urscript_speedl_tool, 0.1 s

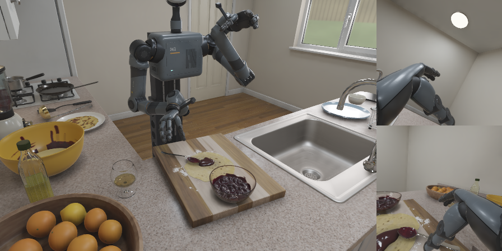R -49 482 851, 26 76 -60, -54 -40 -74, 96, tips 17 -13 122, 29 106 123, 6 107 125, -13 40 67. L 182 54 967, -39 21 -90, -82 36 44, 96, tips 17 13 122, 29 -106 124, 6 -107 125, -18 -107 121. Camera 602, 0 45 90, 100 -1 0

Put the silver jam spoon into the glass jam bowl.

speedl(in_tool([-0.003, -0.010, 0.001, 0.04, -0.01, 0.06]), a=5) # right
rq_move(0) # right
set_thumb([0.000, 0.000, 0.000]) # right
set_index([0.000, 0.000, 0.000]) # right
set_middle([0.000, 0.000, 0.000]) # right
set_ring([0.000, 0.000, 0.000]) # right
speedl(in_tool([0.000, 0.000, 0.000, 0.00, 0.00, 0.00]), a=5) # left
rq_move(0) # left
set_thumb([0.000, 0.000, 0.000]) # left
set_index([0.000, 0.000, 0.000]) # left
set_middle([0.000, 0.000, 0.000]) # left
set_ring([0.000, 0.000, 0.000]) # left
